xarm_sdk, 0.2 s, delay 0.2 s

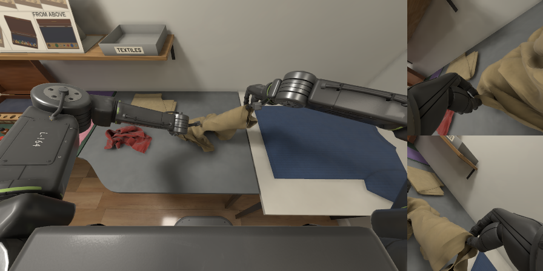R 524 -169 280, 19 6 -98, 94 28 20, 0, tips 13 32 104, 18 45 106, 8 45 106, -10 38 102, -23 72 92. L 538 124 83, 0 0 -100, -88 -47 -1, 0, tips 13 -39 103, 17 -50 106, 4 -35 102, -10 -38 103, -24 -40 92. Base. Head 0 54. Camera 127 -1 635, 58 0 -81, 0 -100 0
right.set_servo_cartesian([524.4, -168.9, 279.7, 168.6, 0.0, 106.8])
right.set_gripper_position(0)
right.move_thumb(13.3, 32.5, 104.3)
right.move_index(18.1, 45.0, 106.3)
right.move_middle(7.5, 45.1, 106.1)
right.move_ring(-10.4, 37.7, 101.7)
right.move_little(-23.0, 72.0, 92.2)
left.set_servo_cartesian([538.2, 124.0, 82.7, -179.7, 0.1, -61.7])
left.set_gripper_position(0)
left.move_thumb(13.2, -39.2, 103.3)
left.move_index(16.6, -50.1, 106.4)
left.move_middle(3.7, -35.2, 101.6)
left.move_ring(-10.5, -38.2, 102.6)
left.move_little(-23.6, -40.1, 91.7)
base.move(0.0, 0.0, 0.0)
head.move(0.0, 54.3)

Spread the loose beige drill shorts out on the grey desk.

right.set_servo_cartesian([524.4, -168.8, 279.8, 168.7, 0.0, 106.8])
right.move_thumb(17.5, 65.3, 84.6)
right.move_index(15.8, 23.9, 96.0)
right.move_middle(4.1, 33.6, 100.4)
right.move_ring(-10.4, 37.6, 101.6)
right.move_little(-22.8, 71.2, 92.4)
left.set_servo_cartesian([534.2, 144.0, 158.9, -176.7, -0.3, -69.5])
left.move_thumb(18.0, -68.4, 84.5)
left.move_index(16.6, -26.8, 95.9)
left.move_middle(4.4, -32.1, 100.3)
left.move_ring(-10.5, -38.1, 102.6)
left.move_little(-23.3, -40.9, 91.6)
base.move(0.0, 0.1, 0.0)
